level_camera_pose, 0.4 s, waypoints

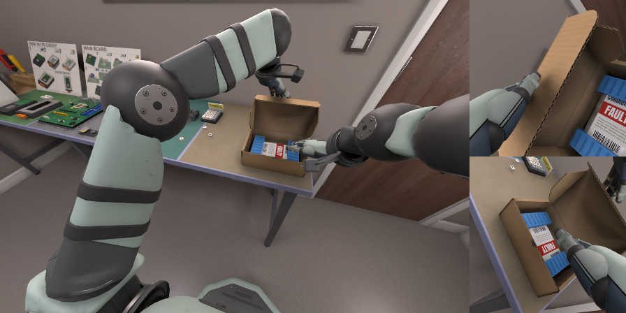R 172 296 242, 0 100 -5, -6 5 100, 25, tips 47 87 63, 22 121 81, 4 129 86, -14 122 82. L 112 246 454, -7 99 -10, -51 -12 -85, 26, tips 46 -87 63, 22 -122 80, 4 -129 86, -15 -122 82. Base. Head 16 45. Camera 1259, 0 71 70, 100 0 0
R543574311500600495494505600025t500500500i500500500m500500500r500500500 L528562363493599490449488415026t500500500i500500500m500500500r500500500 B500500500 E500500

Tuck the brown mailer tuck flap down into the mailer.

R543574313500600495494505600025t501500500i500500499 L524566351493599489449487415024t501501500i500502501
